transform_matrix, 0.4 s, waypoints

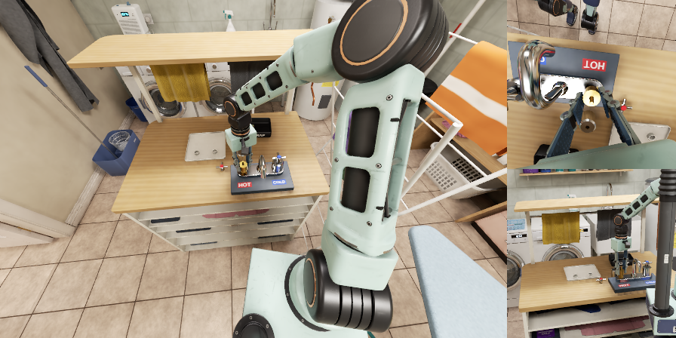R 426 254 90, 0 0 -100, -58 82 0, 35. Camera -7 146 646, 60 9 -80, 15 -99 0
matrix: -0.816 -0.578 0.002 0.426 -0.578 0.816 0.002 0.254 -0.002 0.000 -1.000 0.090; gripper: 0.035

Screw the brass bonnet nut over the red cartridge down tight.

matrix: -0.888 -0.459 0.002 0.426 -0.459 0.888 0.000 0.254 -0.002 -0.001 -1.000 0.090; gripper: 0.000
